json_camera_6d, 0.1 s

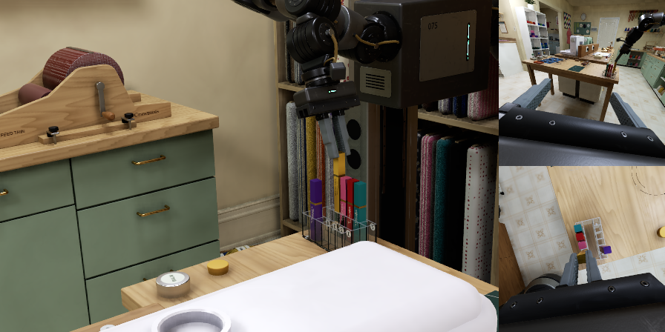R 163 -28 1328, 23 97 -4, -87 19 -46, 15. L 738 -210 1623, -55 33 -77, -81 3 59, 110. Camera 534, -5 -96 -29
{"right": {"position": [0.163, -0.028, 1.328], "rotation": [0.441, -0.137, -0.887, -0.868, 0.186, -0.461], "gripper": 0.015}, "left": {"position": [0.738, -0.210, 1.623], "rotation": [-0.220, -0.942, -0.253, -0.806, 0.029, 0.591], "gripper": 0.110}}

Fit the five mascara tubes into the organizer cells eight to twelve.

{"right": {"position": [0.163, -0.022, 1.330], "rotation": [0.441, -0.137, -0.887, -0.868, 0.186, -0.460], "gripper": 0.000}, "left": {"position": [0.738, -0.210, 1.623], "rotation": [-0.220, -0.942, -0.253, -0.806, 0.029, 0.591], "gripper": 0.110}}
